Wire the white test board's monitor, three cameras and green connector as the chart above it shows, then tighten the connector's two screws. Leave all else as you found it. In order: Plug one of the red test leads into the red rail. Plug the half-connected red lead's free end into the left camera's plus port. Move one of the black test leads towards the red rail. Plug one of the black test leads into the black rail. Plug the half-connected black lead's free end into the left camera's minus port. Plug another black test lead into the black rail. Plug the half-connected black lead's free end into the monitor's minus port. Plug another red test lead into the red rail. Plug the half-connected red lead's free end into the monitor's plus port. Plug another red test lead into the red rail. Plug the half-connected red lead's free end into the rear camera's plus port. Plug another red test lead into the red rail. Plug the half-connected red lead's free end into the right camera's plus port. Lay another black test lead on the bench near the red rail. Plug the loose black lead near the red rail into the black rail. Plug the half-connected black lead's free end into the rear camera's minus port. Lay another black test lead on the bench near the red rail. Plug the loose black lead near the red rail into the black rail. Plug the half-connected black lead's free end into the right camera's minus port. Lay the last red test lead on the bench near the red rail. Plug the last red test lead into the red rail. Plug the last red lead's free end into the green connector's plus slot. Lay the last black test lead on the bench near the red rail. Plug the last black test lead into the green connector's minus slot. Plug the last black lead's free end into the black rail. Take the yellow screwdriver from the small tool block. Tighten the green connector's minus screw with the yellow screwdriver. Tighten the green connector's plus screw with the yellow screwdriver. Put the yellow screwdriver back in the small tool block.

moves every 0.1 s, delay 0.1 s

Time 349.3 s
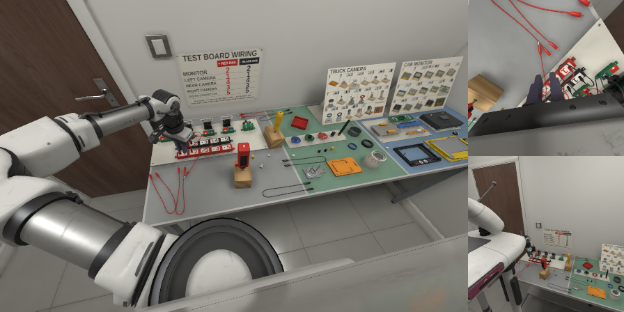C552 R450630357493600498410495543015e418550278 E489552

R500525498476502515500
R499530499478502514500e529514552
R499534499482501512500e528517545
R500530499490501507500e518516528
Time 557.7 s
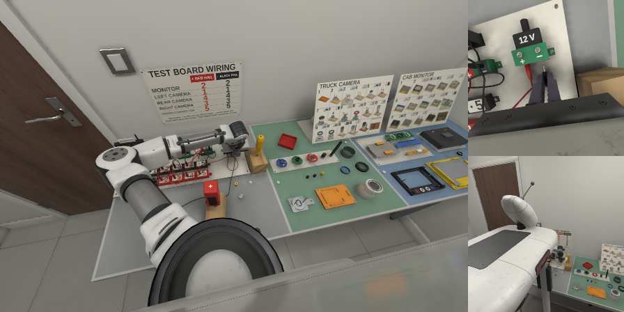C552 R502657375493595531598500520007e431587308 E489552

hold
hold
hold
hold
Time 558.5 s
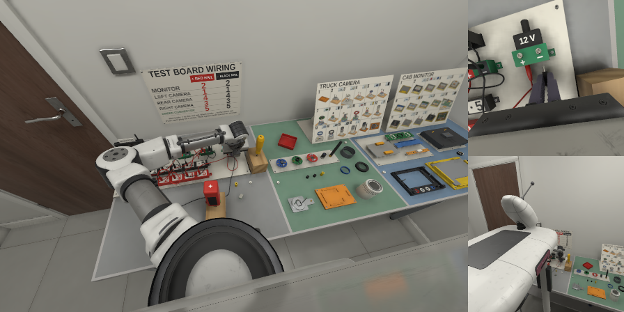C552 R502657376493595531598500520007e431587308 E489552

hold
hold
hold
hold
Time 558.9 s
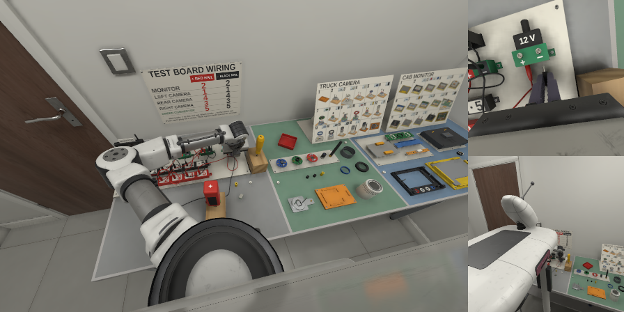C552 R502657376493595531598500520007e431587308 E489552

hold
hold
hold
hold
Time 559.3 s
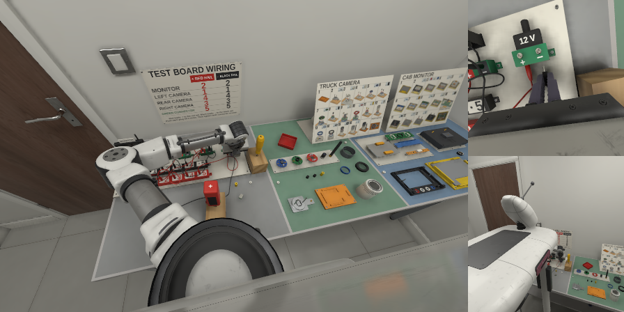C552 R502657376493595531598500520008e431587308 E489552

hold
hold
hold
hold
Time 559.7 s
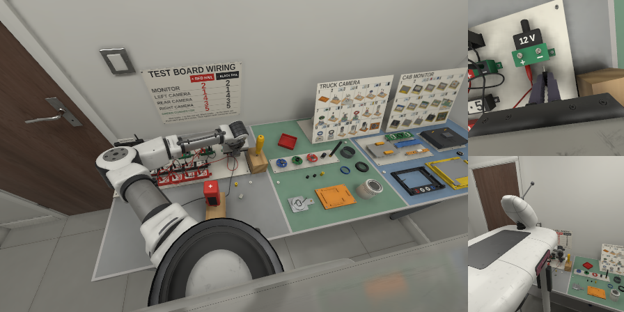C552 R502657376493595531598500520008e431587308 E489552

R499500503
R499500505
R499500506
R499500505
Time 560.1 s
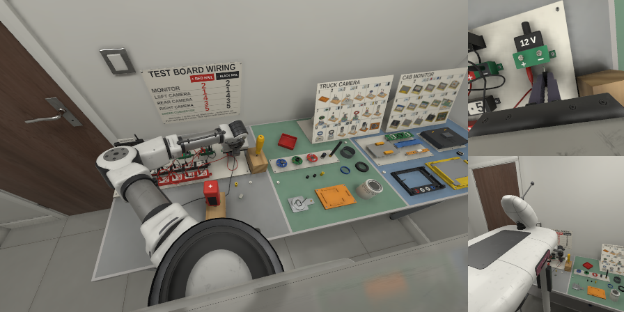C552 R501657377493595531598500520008e432587309 E489552

R499500505
R499500504
R499500503
hold
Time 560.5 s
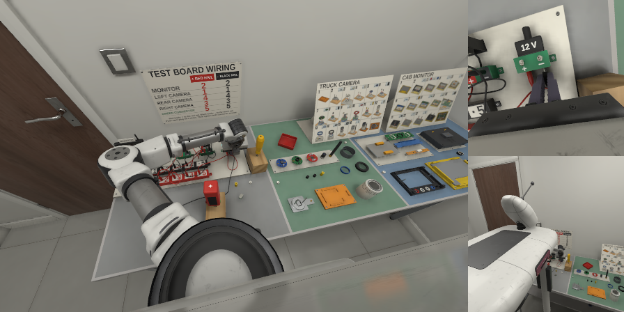C552 R501657378493595530598500520008e432587309 E489552

hold
R499500505
R498500507
R498500507
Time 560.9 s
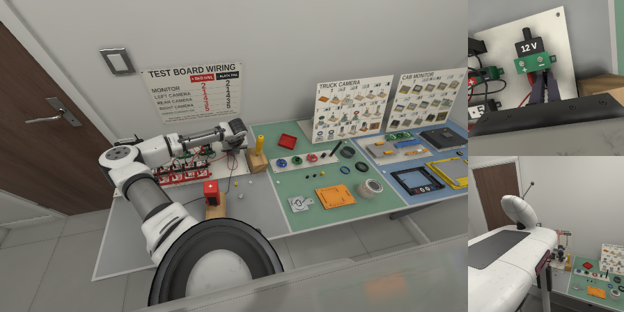C552 R501657379494595530598500520008e432587310 E489552

R498500508
R498500509
R498500509e501495502
R498500507e500495501
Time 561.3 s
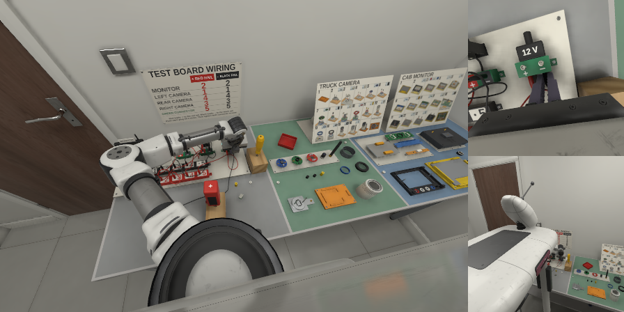C552 R501657380494595529598500520008e433587310 E489552

R498500508e501499501
hold
hold
hold
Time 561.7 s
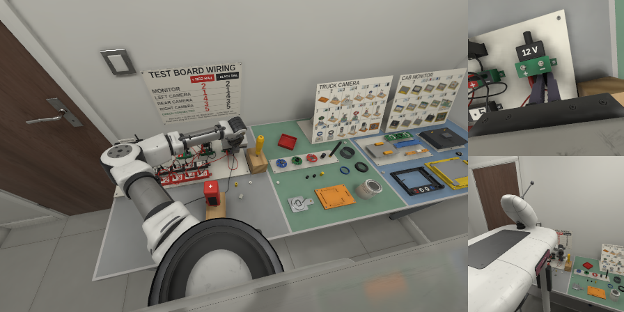C552 R501658381494596529598500520007e433586311 E489552

R497500510
R497500511
R497500512
R497500513
hold
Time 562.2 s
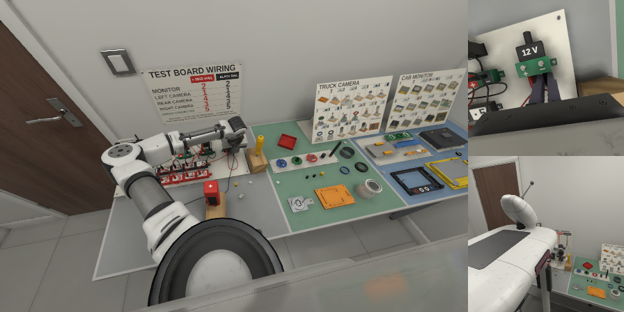C552 R501658381494596528598501520008e433587311 E489552

hold
R498500506
R500500500
R500500499
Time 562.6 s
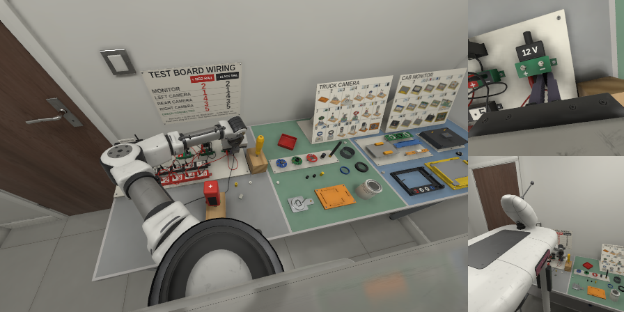C552 R501658380494595529598500520008e433586311 E489552

hold
R500499499
hold
R500499499500500500511
hold
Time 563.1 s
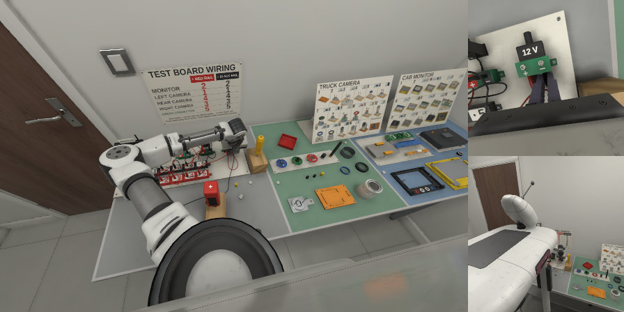C552 R501658380493595531598500520008e433587310 E489552

R500499500
hold
hold
hold
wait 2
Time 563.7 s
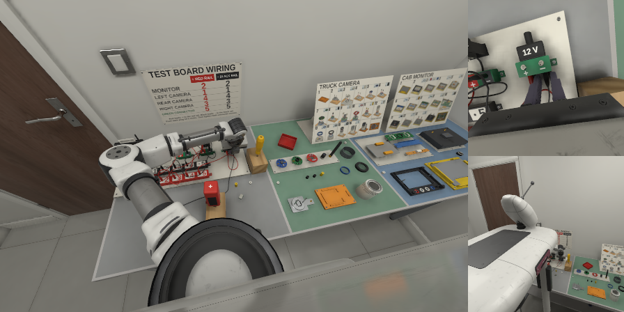C552 R501657380493595531598500520019e433587310 E489552

R500489497
R501476494
R501464493
R501455493500500500503
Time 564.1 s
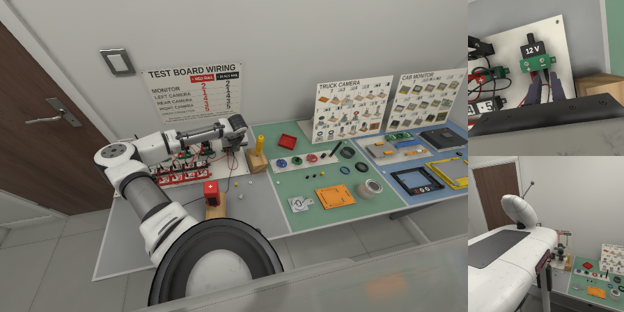C552 R501650378494595531598500520019e432584309 E489552

R498450493500497500500
R494452490501493501500e494471493
R486469482503485502500e493477490
R478487473505477503500e489487485
